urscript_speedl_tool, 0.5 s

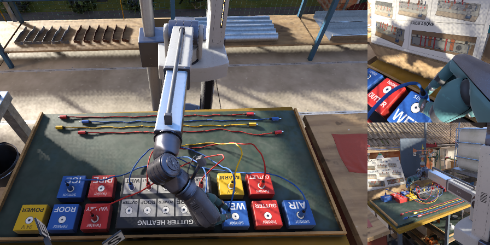R 120 735 284, 67 71 23, 28 5 -96, 0, tips 15 39 121, 16 62 122, 7 32 70, -8 28 64, -17 31 56. Base. Camera 849, 0 77 64, 100 0 0

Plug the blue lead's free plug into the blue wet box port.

speedl(in_tool([0.019, 0.008, 0.064, 0.07, 0.04, 0.06]), a=5)
rq_move(255)
set_thumb([0.000, 0.000, 0.000])
set_index([0.000, 0.000, 0.000])
set_middle([0.000, 0.000, 0.000])
set_ring([0.000, 0.000, 0.000])
set_little([0.000, 0.000, 0.000])
set_base([0.000, 0.000, 0.000])
